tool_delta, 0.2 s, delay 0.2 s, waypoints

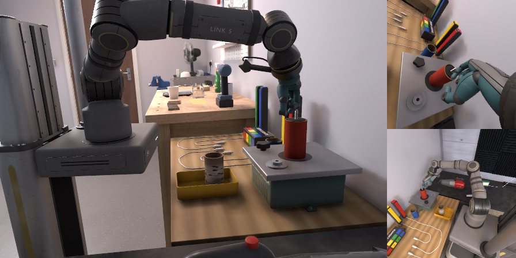R 224 139 656, 0 100 0, 64 0 77, 11, tips 14 22 91, 14 56 92, 5 36 63. Base. Camera 365, -1 24 97, 100 5 0

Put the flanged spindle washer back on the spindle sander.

R509469582500500500510t499494500i499507500m500500500 B500500500
